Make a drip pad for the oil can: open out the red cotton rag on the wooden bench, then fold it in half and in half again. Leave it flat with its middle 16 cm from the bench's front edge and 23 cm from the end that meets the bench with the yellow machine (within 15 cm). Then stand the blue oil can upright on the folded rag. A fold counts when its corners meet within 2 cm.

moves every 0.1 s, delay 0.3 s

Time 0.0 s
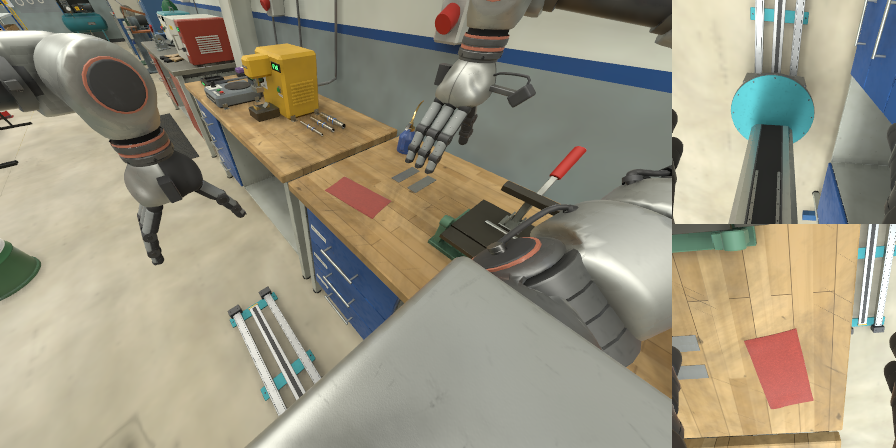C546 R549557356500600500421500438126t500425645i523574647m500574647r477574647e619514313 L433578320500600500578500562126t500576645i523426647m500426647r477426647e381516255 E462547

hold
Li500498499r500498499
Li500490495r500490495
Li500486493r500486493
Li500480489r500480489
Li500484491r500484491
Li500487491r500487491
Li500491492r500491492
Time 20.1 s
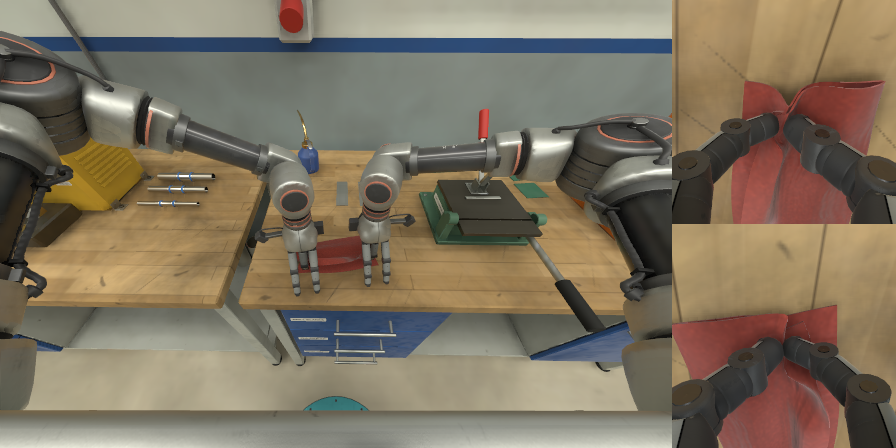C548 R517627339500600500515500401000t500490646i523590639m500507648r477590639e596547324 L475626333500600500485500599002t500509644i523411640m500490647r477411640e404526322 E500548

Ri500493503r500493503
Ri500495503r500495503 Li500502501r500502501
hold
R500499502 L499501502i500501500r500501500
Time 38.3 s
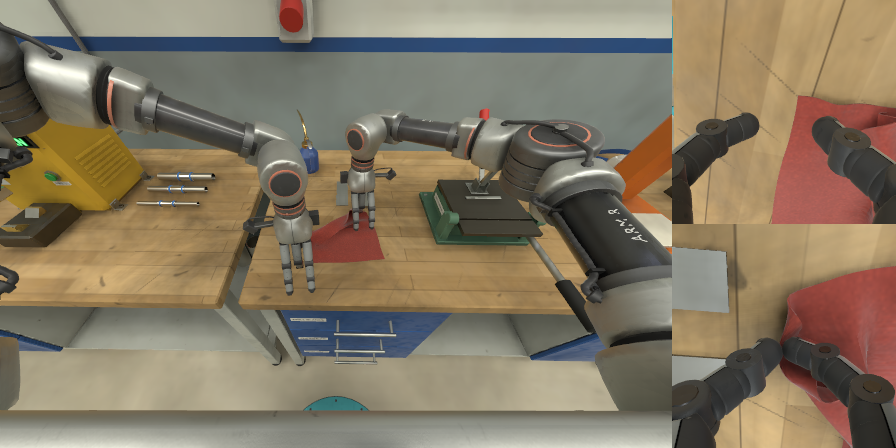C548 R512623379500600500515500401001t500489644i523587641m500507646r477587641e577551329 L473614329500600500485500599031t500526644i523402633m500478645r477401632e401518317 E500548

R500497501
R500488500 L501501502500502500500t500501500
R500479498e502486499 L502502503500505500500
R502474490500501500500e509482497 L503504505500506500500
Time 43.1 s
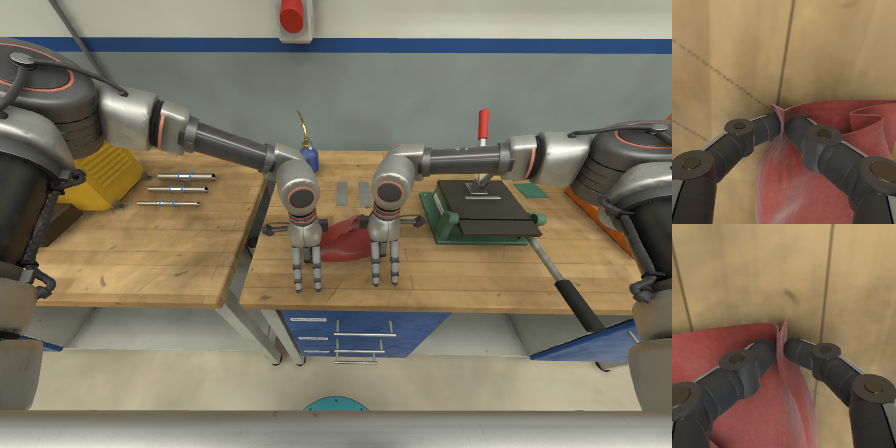C547 R523628341500600501507501400002t500487644i523602629m500506647r477602629e601548322 L478628337501600501493499600001t500510645i523398629m500492647r477398629e406528323 E500548

Rt500511495i500495504m500483491r500495504 Lt500493498i500502501m500509496r500502502
Rt500515493i500494505m500478487r500494505 Lt500488495i500506505m500515492r500506505
Ri500494505r500494505 Lt500486494i500506505m500520489
Rt500514494i500494505r500494505 Li500506505r500506505
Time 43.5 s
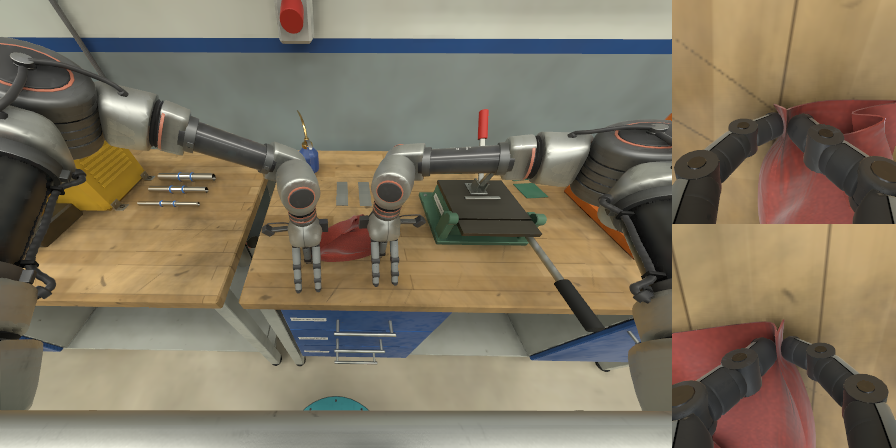C547 R523628341500600501507501400000t500487645i523602629m500505648r477602629e601548322 L478628337501600501493499600000t500511645i523398629m500493647r477398629e406528323 E500548

Ri500493505m500478488r500493505 Li500506505r500506505
Ri500493505r500493505 Li500507505r500507505
Ri500493504r500493504 Li500507504r500507505
Ri500493504r500493504 Li500507504r500507504
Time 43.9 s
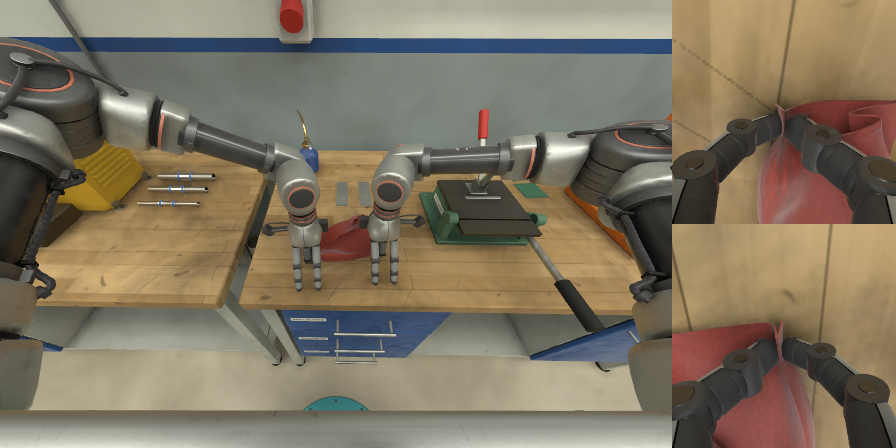C547 R523628341500600501507501400000t500488645i523595635m500505647r477595635e601548322 L478628337501600501493499600000t500510645i523404635m500493647r477404634e406528323 E500548

Ri500493504r500493504 Li500507504r500507504
Ri500493504r500493504 Li500507504r500507504
Ri500493504r500493504 Li500507504r500507504
Ri500494503r500494503 Li500506503r500506503
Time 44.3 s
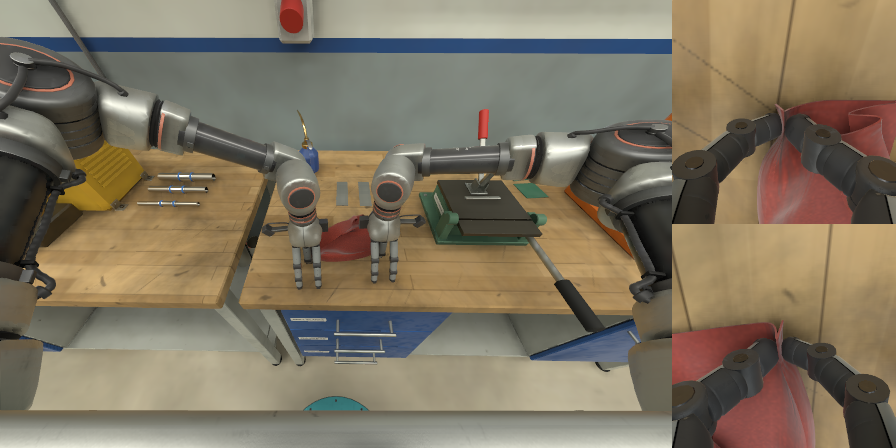C547 R523628341500600500507500400000t500488645i523587641m500505647r477587641e601548322 L478628337501600501493499600000t500510645i523412640m500493647r477412640e406528323 E500548

Li500505502
Lr500503501
Lr500503501
hold
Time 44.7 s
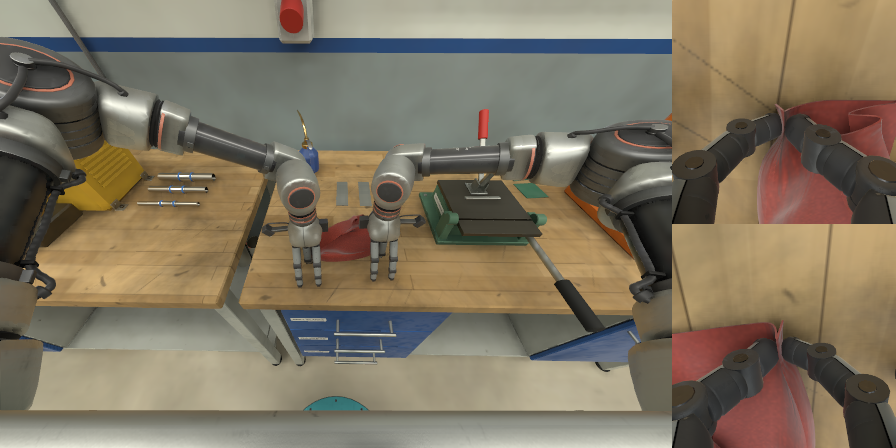C547 R523628341500600500507500400000t500488645i523579645m500505647r477579645e601548322 L478628337501600501493499600000t500510645i523420644m500493647r477419644e406528323 E500548

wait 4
R500502501 L500502501
R500494506 L500494506
R500484512 L500484512499499500500
R499473517500499500500e496484500 L499473517e497487495
R498465520500498500500 L498465520500499500500
R497462521 L497461521
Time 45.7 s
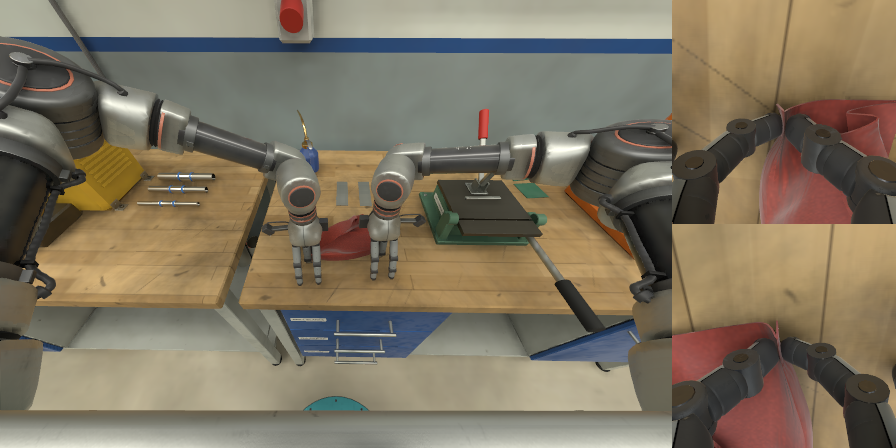C548 R523627342500600500507500400000t500488645i523578645m500505647r477578645e601548321 L478627338501600501494499600000t500510645i523423645m500493647r477423645e406528323 E500548

R496461522500499500500 L496461520500499500500
R494460522 L494461520500498500500
R493460520500499499500 L492461519
R493461520 L491461519
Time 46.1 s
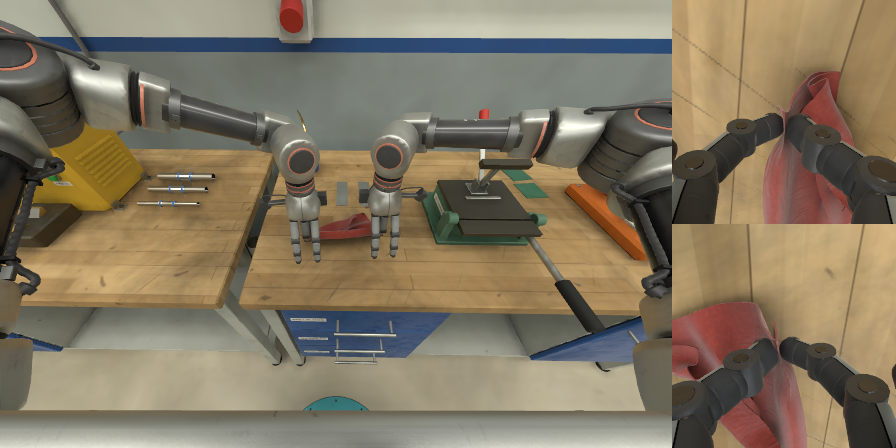C548 R523613350500600500509500400000t500488645i523578645m500505647r477578645e599541322 L477613346501600500492500600000t500510645i523422645m500493647r477423645e404522320 E500548

R492461521500499500500 L491461520500499501500
R491463524 L491463522
R491466528501499500500 L491465525500499500500
R490469530 L491469528
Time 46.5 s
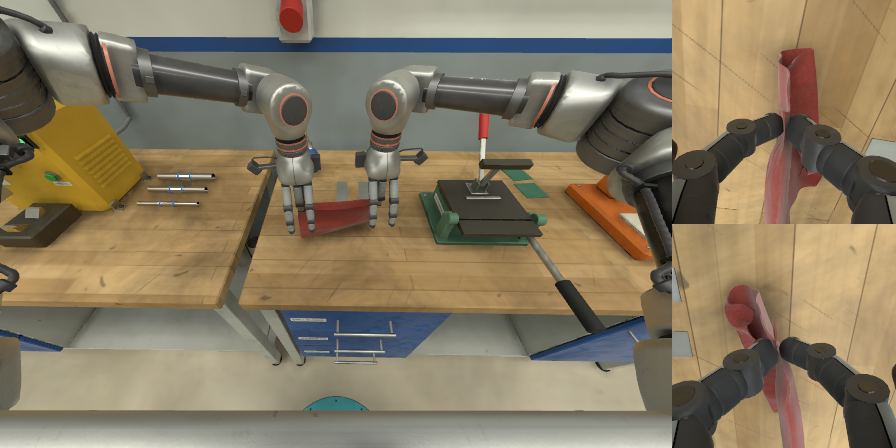C548 R520595359500600500510500401000t500488645i523578645m500505647r477578645e594533322 L473595355501600500490500600000t500510645i523422645m500493647r477423645e402517317 E500548

R490471532500499500500 L491471530501499500500e511493500
R491475531 L491475529501498500500
R493480527501499500500 L492480526
R496489516 L496489515
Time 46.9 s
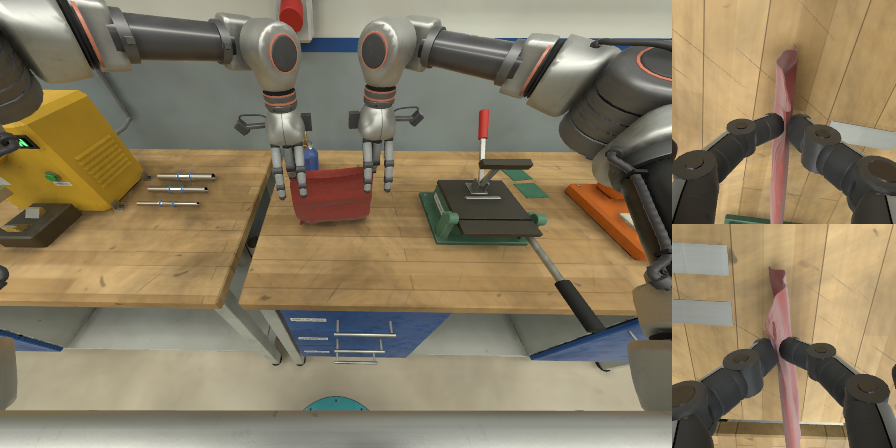C548 R515579371500600500512500401000t500488645i523578645m500505647r477578645e583528324 L469579366501600500489500599000t500510645i523422645m500493647r477423645e403514316 E500548

R498497505 L499497505
R500500500
hold
hold
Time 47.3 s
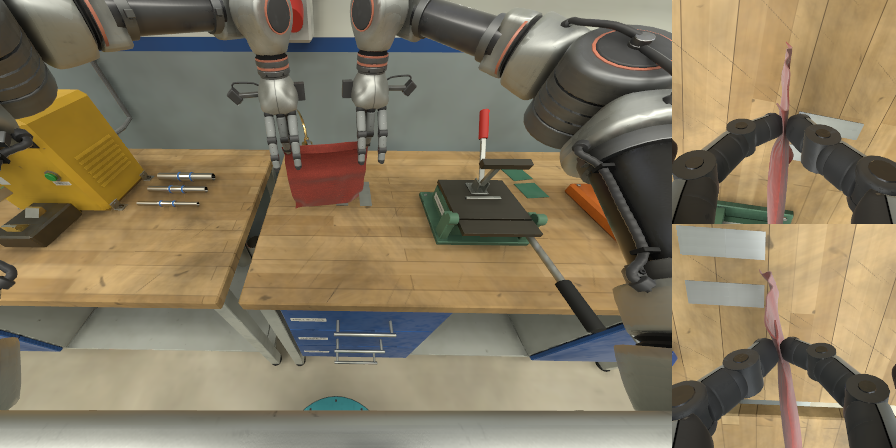C548 R512570382500600499513499401000t500488645i523578645m500505647r477578645e571525325 L466570376501600500487500599000t500510645i523422645m500493647r477423645e407512316 E500548

hold
hold
hold
hold
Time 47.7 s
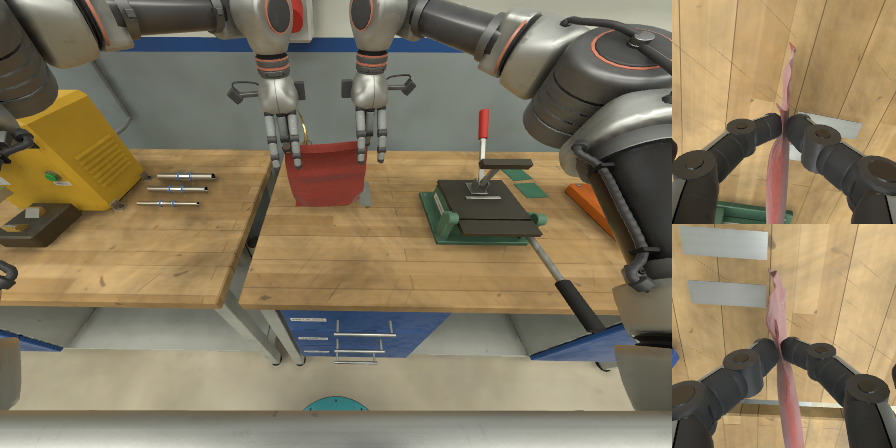C548 R512570382500600500513500401000t500488645i523578645m500505647r477578645e571525325 L466570376501600500487500599000t500510645i523422645m500493647r477423645e407512316 E500548

hold
hold
hold
hold
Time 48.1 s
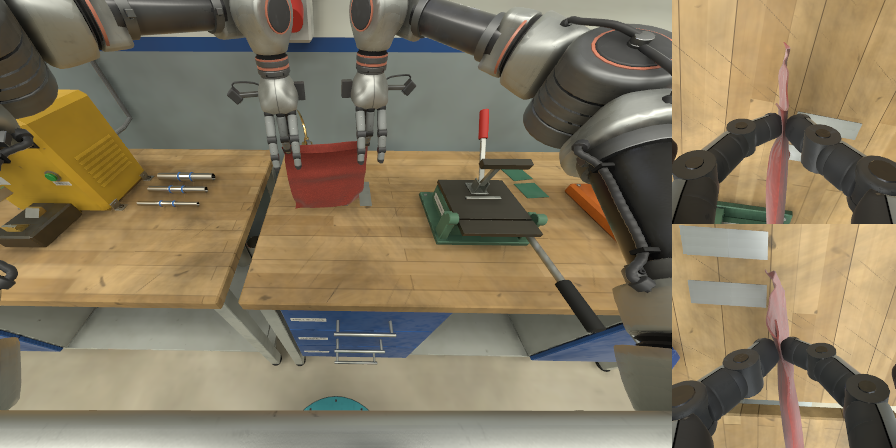C548 R512570382500600500513500401000t500488645i523578645m500505647r477578645e571525325 L466570376501600500487500599000t500510645i523422645m500493647r477423645e407512316 E500548

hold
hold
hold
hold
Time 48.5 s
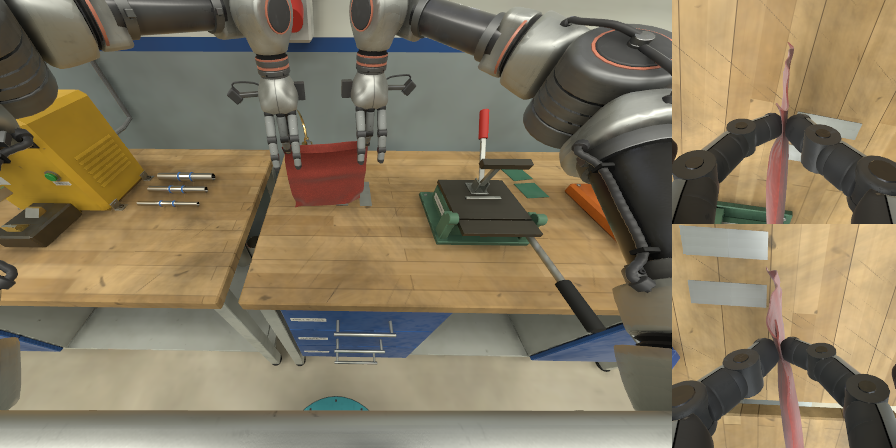C548 R512570382500600500513500401000t500488645i523578645m500505647r477578645e571525325 L466570376501600500487500599000t500510645i523422645m500493647r477423645e407512316 E500548

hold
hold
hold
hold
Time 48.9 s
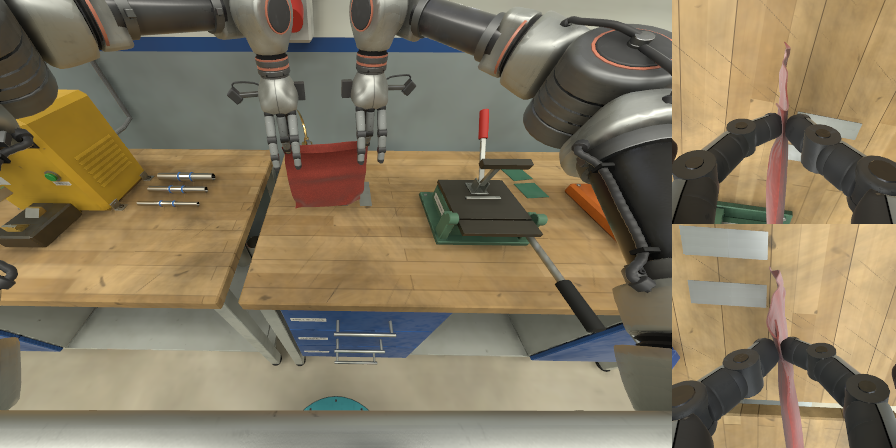C548 R512570382500600500513500401000t500488645i523578645m500505647r477578645e571525325 L466570376501600500487500599000t500510645i523422645m500493647r477423645e407512316 E500548

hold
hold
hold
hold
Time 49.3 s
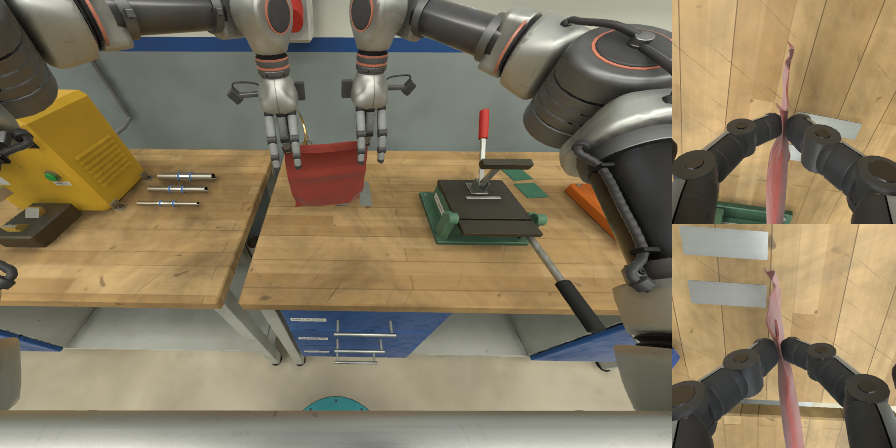C548 R512570382500600500513500401000t500488645i523578645m500505647r477578645e571525325 L466570376501600500487500599000t500510645i523422645m500493647r477423645e407512316 E500548

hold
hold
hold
R500502499 L500501499
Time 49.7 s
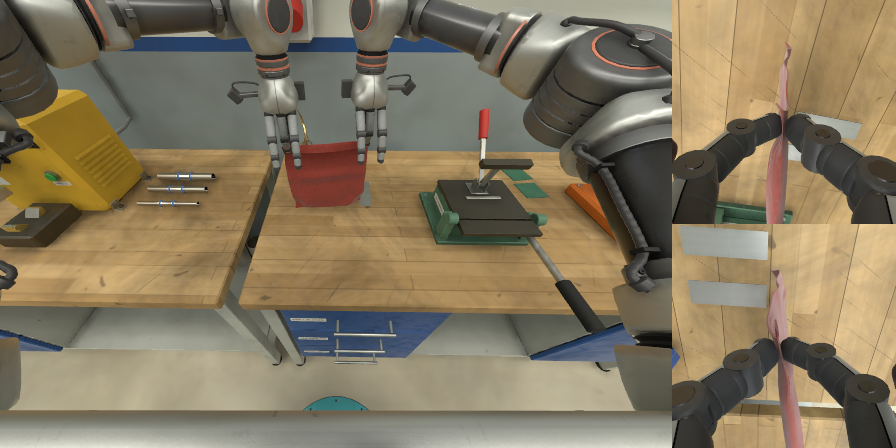C548 R512570382500600500513500401000t500488645i523578645m500505647r477578645e571525325 L466570376501600500487500599000t500510645i523422645m500493647r477423645e407512316 E500548

R501511492 L501511491
R503522483 L502522483
R504529477 L503529477
R504532474e524507497 L504531473
